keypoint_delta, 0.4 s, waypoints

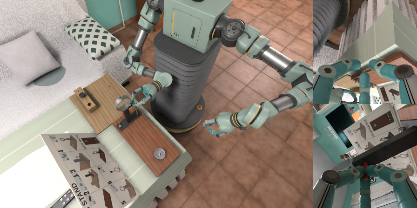R -126 739 426, -72 -2 -69, 59 50 -63, 2, tips 0 -8 145, 9 5 145, -7 5 145. L 248 744 300, -43 88 18, 29 33 -90, 16, tips 0 16 147, 14 -8 146, -14 -8 146. Base. Camera 1656, -1 87 50, 100 1 0

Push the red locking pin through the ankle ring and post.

R492500492502502497496498503t500510494i486492492m514494491 L500500500499498504501501496i500500500m500500500 B500500500
